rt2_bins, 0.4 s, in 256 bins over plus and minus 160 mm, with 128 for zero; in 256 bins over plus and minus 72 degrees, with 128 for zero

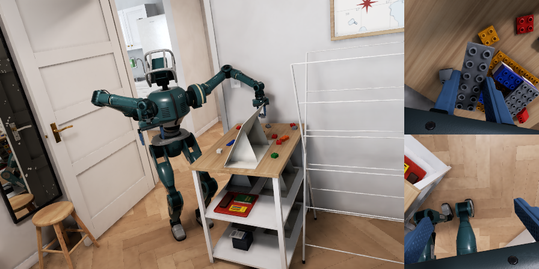R 409 -255 997, 0 0 -100, 0 -100 0, 110. L 272 601 887, 0 1 -100, -46 -89 -1, 31. Base. Camera 1990 -620 1531, -87 37 -33, 44 88 -17

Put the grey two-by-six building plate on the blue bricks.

0 128 128 128 128 128 128 0 80 108 97 128 127 97 255 128 128 128
